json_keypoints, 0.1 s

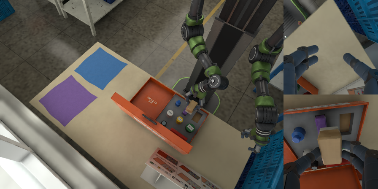R 389 49 925, 29 10 -95, -1 99 10, 35, tips 0 -26 145, 12 26 146, -12 26 146. L 405 393 936, 0 0 -100, 68 73 0, 49, tips 0 34 145, 12 -32 147, -12 -33 147. Base. Camera 949 88 1964, -37 -27 -89, -60 80 1
{"right": {"points": [354.4, 36.8, 1038.9, 389.6, 21.4, 921.9, 389.2, 76.2, 927.6], "thumb": [0.0, -25.7, 144.6], "index": [11.5, 26.5, 146.2], "middle": [-11.5, 26.4, 146.4]}, "left": {"points": [405.0, 393.1, 1056.0, 428.2, 418.6, 936.0, 381.4, 367.8, 936.0], "thumb": [0.0, 33.8, 145.2], "index": [11.5, -32.3, 146.6], "middle": [-11.5, -32.5, 146.5]}, "base": [0.0, 0.0, 0.000]}

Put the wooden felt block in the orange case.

{"right": {"points": [357.2, 91.3, 1026.6, 389.6, 80.7, 909.8, 389.4, 120.9, 913.1], "thumb": [0.0, -13.5, 141.1], "index": [11.5, 16.6, 143.6], "middle": [-11.5, 15.5, 143.5]}, "left": {"points": [404.9, 393.3, 1055.8, 428.4, 418.9, 935.8, 381.2, 367.8, 935.9], "middle": [-11.5, -32.8, 146.5]}, "base": [0.1, -0.1, 0.000]}
